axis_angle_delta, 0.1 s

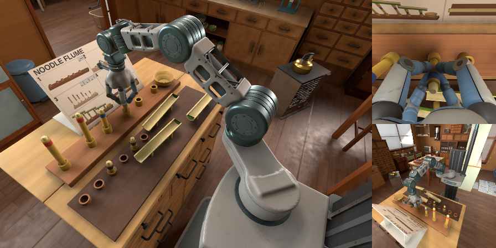R 689 -108 114, -1 1 -100, -69 -72 0, 15, tips 0 -17 157, 16 0 156, 0 17 157, -18 0 157. Base. Camera 153 318 694, 31 -59 -74, -85 -53 6

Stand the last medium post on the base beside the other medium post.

position: 0.0 0.0 0.0; rotation: 0.03 1.00 0.01 0.4; gripper: 0.2; thumb: 0.0 0.2 -0.1; index: -0.3 0.0 -0.1; middle: 0.0 -0.3 -0.2; ring: 0.3 0.0 -0.1
base: 0.0 0.0 0.0
